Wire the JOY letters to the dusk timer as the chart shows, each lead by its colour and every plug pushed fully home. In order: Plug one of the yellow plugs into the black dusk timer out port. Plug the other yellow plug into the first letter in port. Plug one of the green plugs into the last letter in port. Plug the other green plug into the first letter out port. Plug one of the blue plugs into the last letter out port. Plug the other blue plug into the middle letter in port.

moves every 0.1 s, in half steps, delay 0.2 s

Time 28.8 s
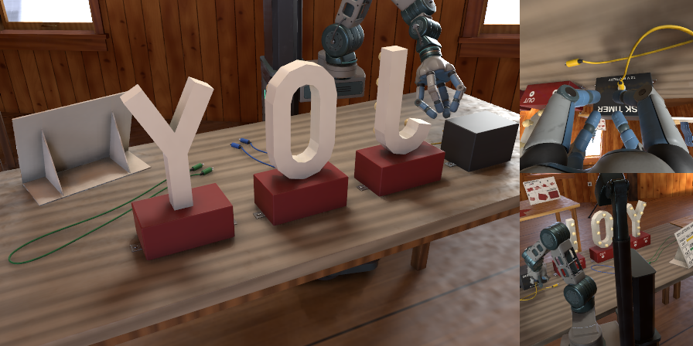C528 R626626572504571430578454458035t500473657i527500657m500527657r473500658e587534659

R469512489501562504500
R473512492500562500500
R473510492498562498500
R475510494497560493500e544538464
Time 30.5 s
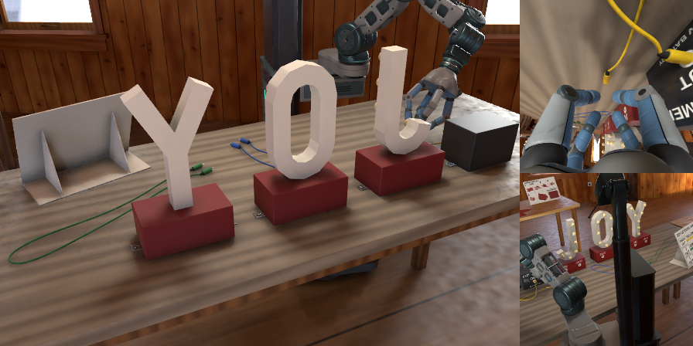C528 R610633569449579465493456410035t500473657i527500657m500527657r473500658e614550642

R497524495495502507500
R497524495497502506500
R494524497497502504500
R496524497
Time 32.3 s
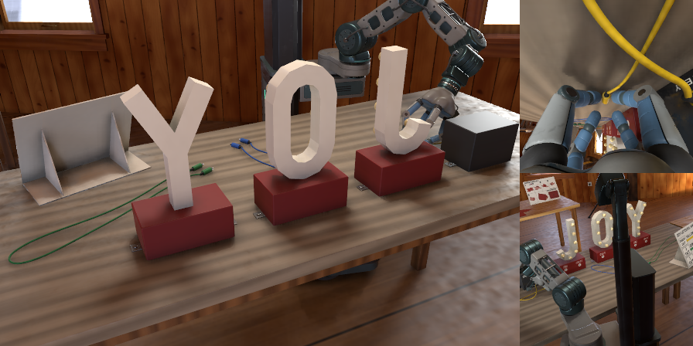C528 R608646568444574464494453412033t500475657i525500657m500527657r473500658e620558637

Rt500504501i496500501m500495500r505500500
Rt500499500i501500500m500495500r505500500
Rm500495500r505500500
Rm500495500r505500500
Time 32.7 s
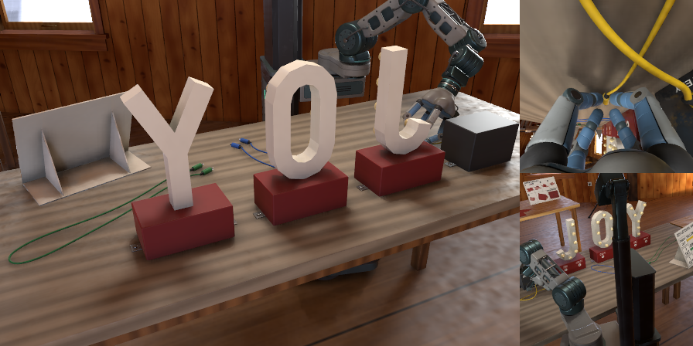C528 R608646568444575464494453412020t500480658i521500658m500520658r480500658e620558637

Rm500495500r505500500
Rm500495500r506500500
Rm500495500r506500500
Rm500495500r506500500
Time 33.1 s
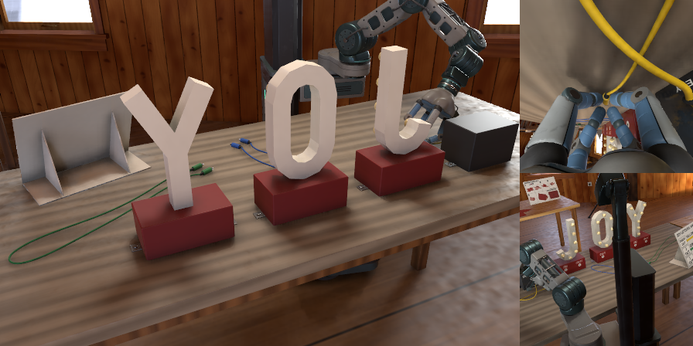C528 R608646568444575464494453412016t500479657i521500657m500514658r486500658e620558637

Rm500494499r506500499
Rt500505498i492500497m500489494r511500494
Rt500517491i475500486m500473480r528500480
Rt500527483i461500472m500460465r541500464
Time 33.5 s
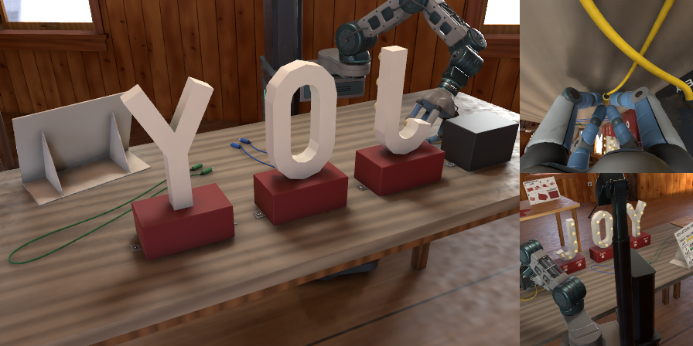C528 R608646568444574464494453412013t500479657i521500657m500511659r489500659e620558637

Rt500521487i469500479m500465472r535500471
Rt500515492i477500486m500473481r527500480
Rt500510495i484500491m500479486r521500486
Rt500509496i486500492m500481488r519500487
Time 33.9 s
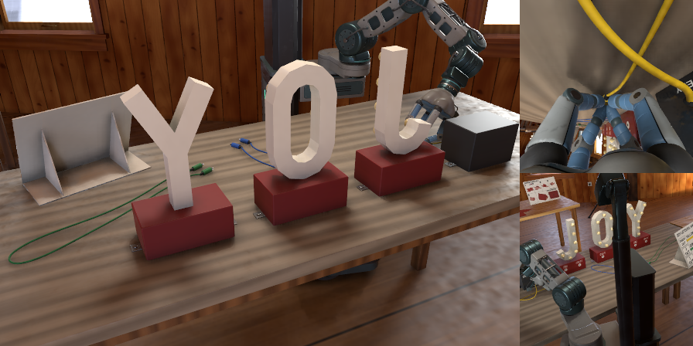C528 R608646568444575464494453412006t500484655i517500655m500509657r492500657e620558637

Ri487500493m500480487r521500486
R500500500t500509496i485500492m500478486
R500494500t500510495i484500491m500477485r523500485
R500484500i483500490m500476484r524500483
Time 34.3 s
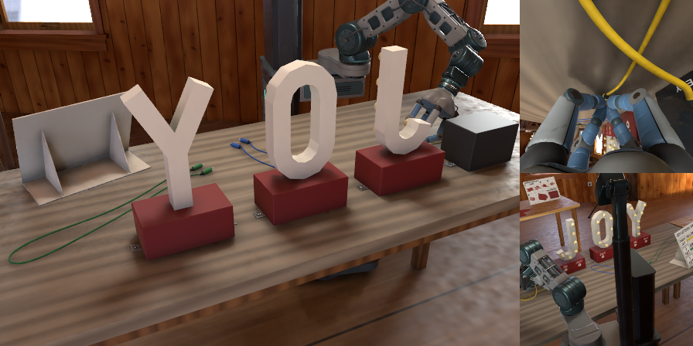C528 R608646568444574464494453412006t500485655i515500654m500509657r491500657e620558637

R500470500t500509495i485500492m500479486r522500486
R502456498498496500500
R510430498494486499500
R521408497492474501500
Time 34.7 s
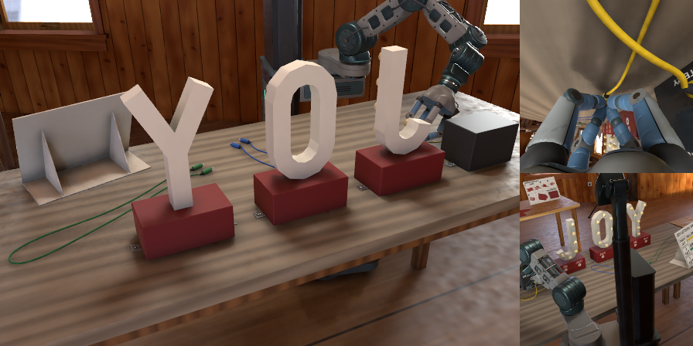C528 R608644568444574464494453412006t500484655i515500654m500509657r492500657e619556638

R533412499494462501500
R542434500498454502500e461458543
R540458500499460504500t500512493i481500488m500474482r526500481
R530474501500470502500t500515491i477500484m500470478r530500477
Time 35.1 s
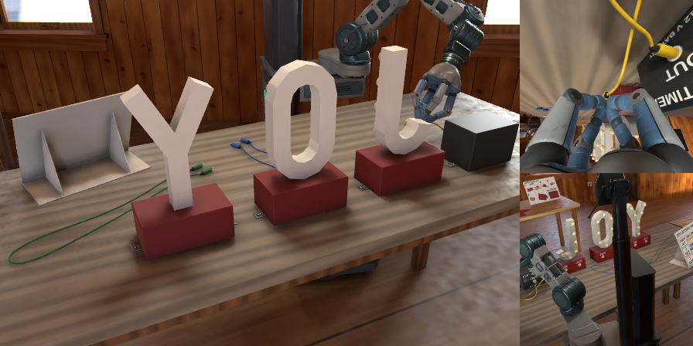C528 R613626567452573451509449414006t500484655i515500655m500509657r492500657e614546646

R518488499500484502500t500517490i474500482m500468475r533500475
R506496499500494500500t500512493i481500488m500474482r526500482
Rt500509495i485500491m500479486r521500486
hold
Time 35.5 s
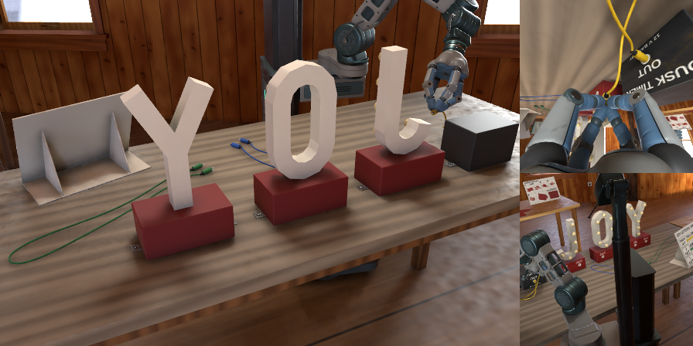C528 R619620567463572441529449419005t500484655i515500655m500509657r492500657e609542651

hold
B498500501
B493500503
B485500507
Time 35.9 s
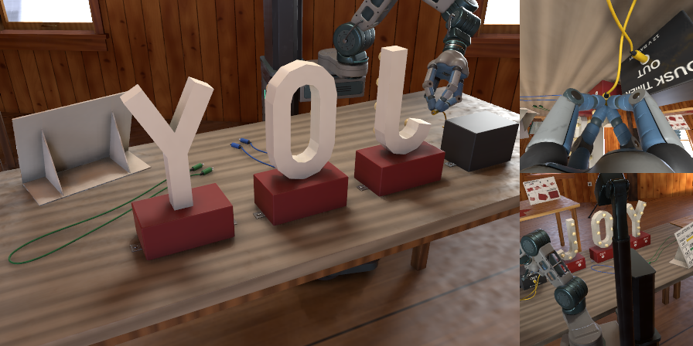C528 R620620566463572441529449419006t500484655i515500655m500509657r492500657e609542651

B476500511
B468500514
B461499517
B454499521
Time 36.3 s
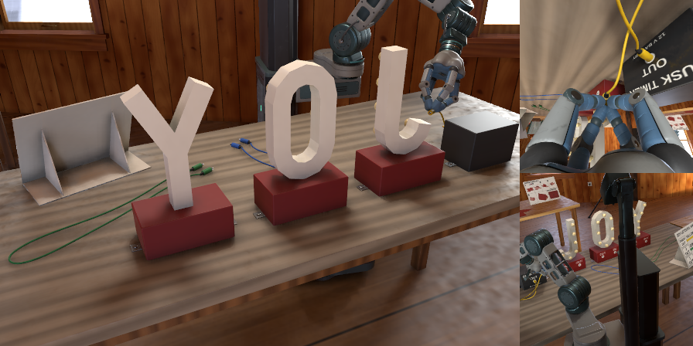C528 R616620567464572441531449420006t500484655i515500655m500509657r492500657e604542651

B447499523
B442499524
B438498527
R501500502 B435498529
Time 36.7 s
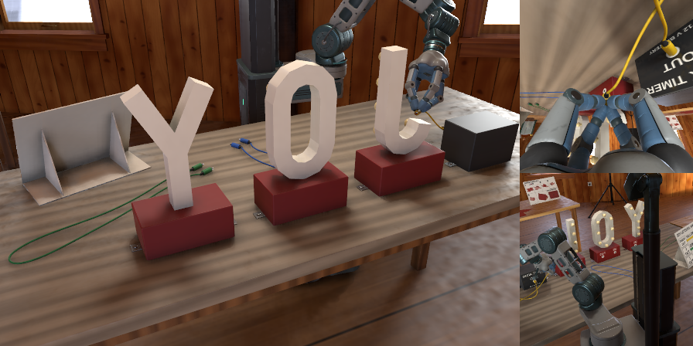C528 R606620567468572439536449422006t500484655i515500655m500509657r492500657e588542650

B432498529
B430498529
B429498531
B429498531
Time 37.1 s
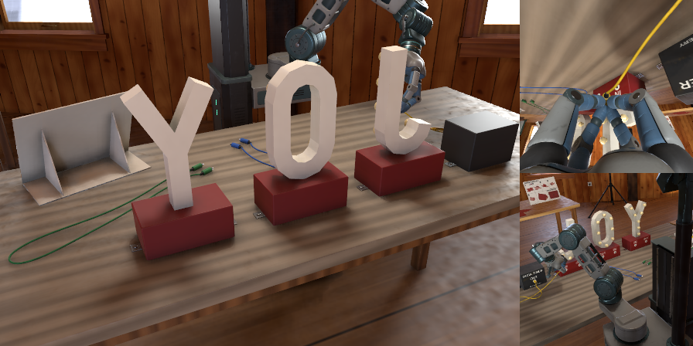C528 R591620566473572436542449425006t500484655i515500655m500509657r492500657e566542648

B431498530
B434498529
B437498527
B441498525
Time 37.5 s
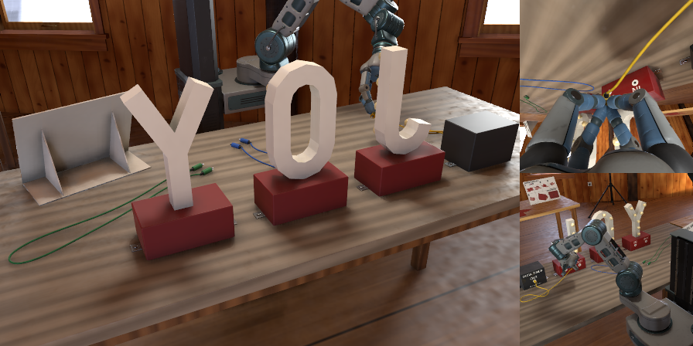C528 R574620563479572434549449429006t500484655i515500655m500509657r492500657e542542642

B446499522
B452499519
B458499518
R500500500 B466499516
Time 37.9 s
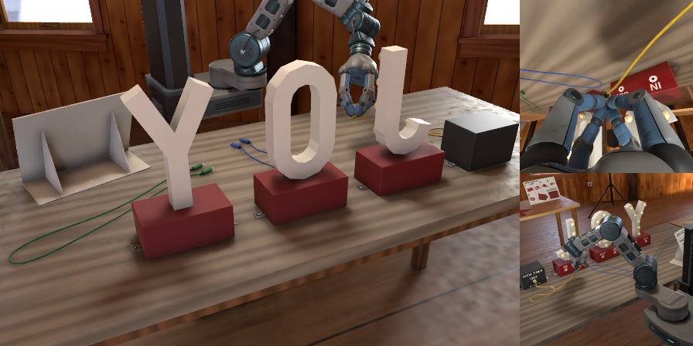C528 R561620560485572432554449433006t500484655i515500655m500509657r492500657e522542636

B474500511
B481500506
B489500504
hold
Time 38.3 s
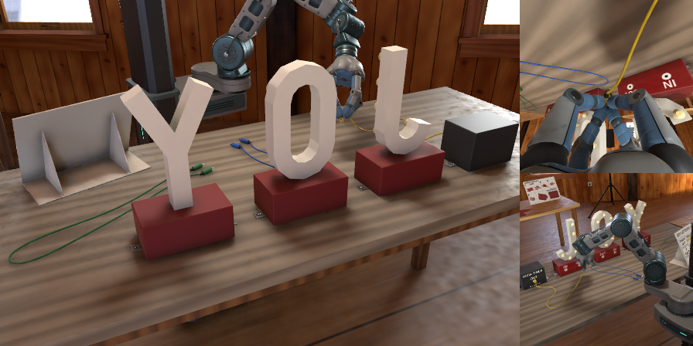C528 R552620557488572432557449436006t500484655i515500655m500509657r492500657e511542632

hold
hold
hold
hold
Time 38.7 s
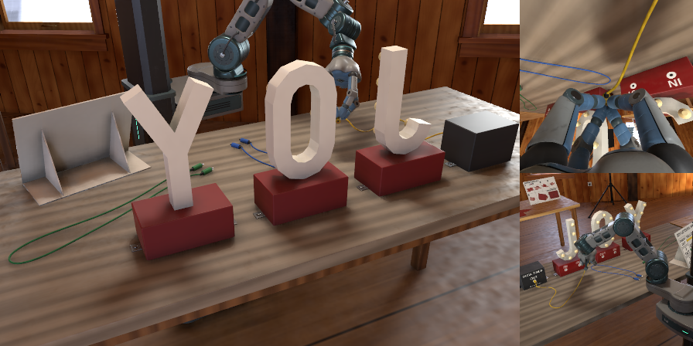C528 R551620556488572432558449436006t500484655i515500655m500509657r492500657e508542631

R518502497499490502500
R536504491501480503500
R555504486501468503500
R569506483500460504500
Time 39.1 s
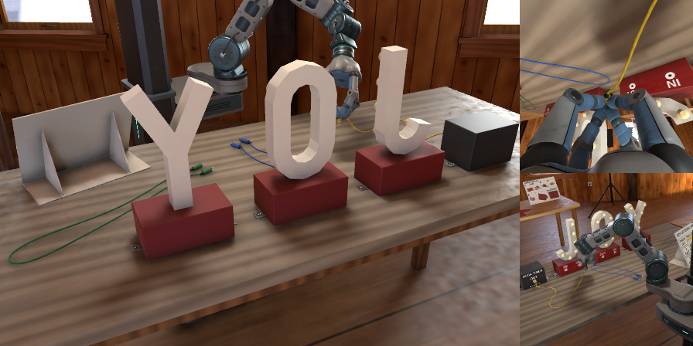C528 R552620556490572431560449438006t500484655i515500655m500509657r492500657e509542631

R584508481500452504500t500511494i483500490m500476484r524500484
R591510480501448503500t500514492i479500486m500472480r528500480
R583510482503450499500t500517490i475500483m500468476r532500476
R568508487504458498500t500519488i471500479m500465472r535500471
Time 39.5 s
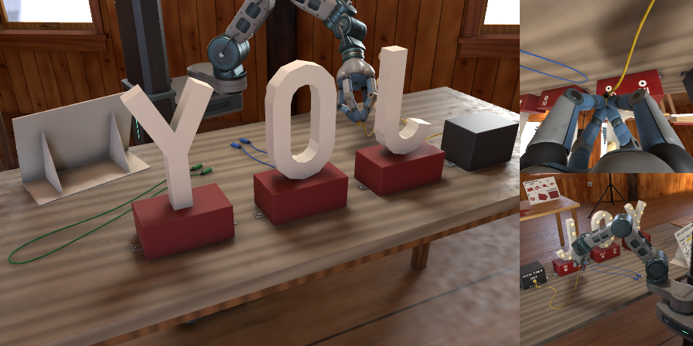C528 R567622553506572431576452456006t500484655i515500655m500509657r492500657e511544628

R552508494505466499500t500522486i467500475m500461467r539500467
R537506497505476499500t500525484i464500471m500459463r541500462
R518504497503486499500
hold
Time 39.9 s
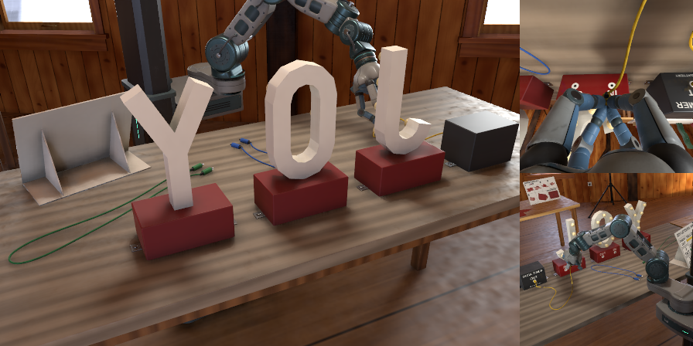C528 R581623551524573437585453478005t500484655i515500655m500509657r492500657e511546624

Rt500520487i469500477m500464470r536500470
Rt500515491i476500484m500471478r529500478
Rt500510495i484500491m500478486r522500486
Rt500509495i485500491m500479486r521500486
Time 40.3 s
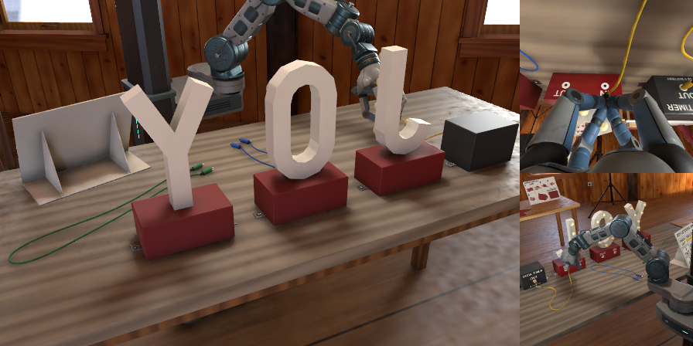C528 R585624550529575440587453484005t500484655i515500655m500508657r492500657e510546622

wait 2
R501514498503500502500
R501530494506500501500
R504540489510500503500
R505544484510500503500
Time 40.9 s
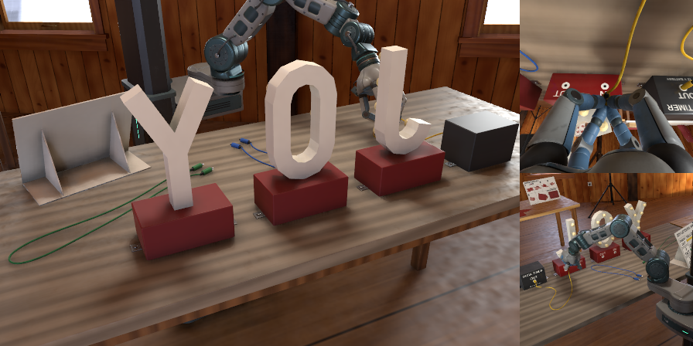C528 R585624550530575440587453484006t500484655i515500655m500509657r492500657e511547622

R505540484510500503500
R505534484508500502500
R504520486503500502500
R504512489502500501500
